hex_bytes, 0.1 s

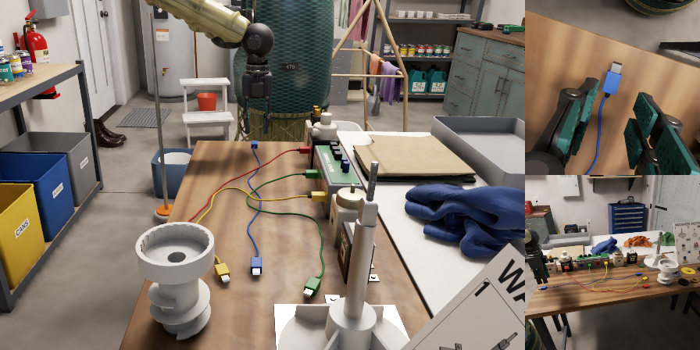R -9 370 1127, 0 100 -1, 100 0 3, 39. Base. Camera 1242, 1 42 91, 100 -2 0

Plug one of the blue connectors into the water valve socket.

8037F383B800800800ADB800800800
